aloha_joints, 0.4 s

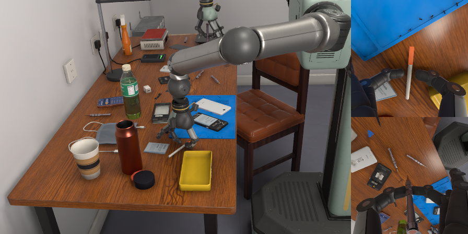R joints 137 50 -128 117 -78 25 0, 466 -294 213, -1 0 -100, -86 51 0, 5, tips 0 -13 129, 23 81 144, 0 10 131, -23 81 144. L joints 102 43 -122 98 -65 5 109, 537 278 8, 1 0 -100, -82 57 0, 18, tips 0 18 129, 23 -102 129, 0 -17 131, -23 -102 129. Torso joints 630. Base. Camera 374 1397 770, 14 -86 -49, -99 -12 -8
[1.774, 0.750, -2.126, 1.702, -1.136, 0.083, 1.895, 0.14, 0.000, 0.018, 0.129, 0.023, -0.102, 0.129, 0.000, -0.017, 0.131, -0.023, -0.102, 0.129, 2.388, 0.875, -2.229, 2.038, -1.362, 0.444, 0.001, 0.04, 0.000, -0.013, 0.129, 0.023, 0.081, 0.144, 0.000, 0.010, 0.131, -0.023, 0.081, 0.144, 0.630, 0.000, 0.000, 0.000]

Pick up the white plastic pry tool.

[1.763, 0.748, -2.127, 1.695, -1.128, 0.076, 1.891, 0.14, 0.000, 0.018, 0.129, 0.023, -0.102, 0.129, 0.000, -0.017, 0.131, -0.023, -0.102, 0.129, 2.388, 0.875, -2.229, 2.039, -1.362, 0.444, 0.001, 0.00, 0.000, 0.008, 0.112, 0.023, 0.082, 0.144, 0.000, -0.023, 0.098, -0.023, 0.082, 0.144, 0.630, 0.000, 0.000, 0.000]
